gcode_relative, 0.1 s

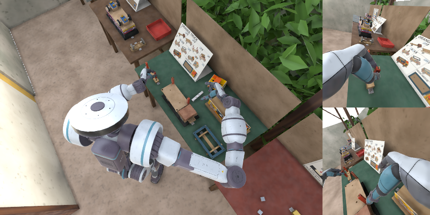R 568 -397 240, 0 76 -64, 100 0 1, 79, tips 21 -10 153, 22 125 154, 8 54 93. L 684 45 126, 56 -50 -66, -67 -74 0, 1, tips 20 -42 153, 24 -73 155, 9 -56 79. Base. Camera -184 -426 1574, 37 20 -91, 30 -95 -9

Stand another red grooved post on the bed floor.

T1 G91 G1 X0.0 Y0.0 Z0.0 A0.0 B0.0 C0.0 S79.7
T2 G91 G1 X-4.5 Y-4.8 Z4.7 A0.0 B-0.1 C-4.0 S0.3
